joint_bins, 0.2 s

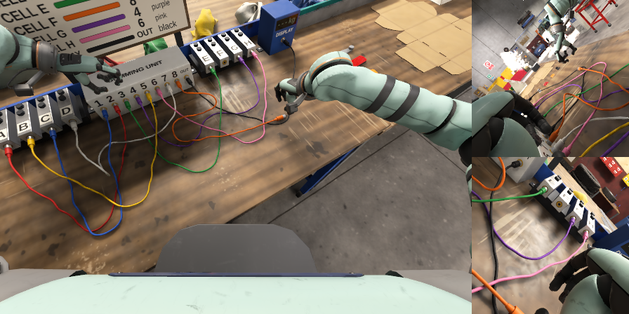R joints 56 54 -55 110 68 -76 66, 511 -136 72, 0 0 -100, 91 40 0, 14, tips 14 21 90, 14 58 92, 6 36 63. L joints 46 76 -39 83 154 -74 -51, 508 319 143, 9 -29 -95, -28 91 -30, 14, tips 14 -21 90, 14 -58 92, 5 -36 62. Torso joints 269. Base. Head 0 57. Camera 112 1 526, 45 0 -89, 0 -100 0

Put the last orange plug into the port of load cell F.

122 122 125 118 118 139 118 44 128 128 128 128 128 128 128 128 128 128 128 128 128 128 128 128 44 128 128 128 128 128 128 128 128 128 128 128 128 128 128 128
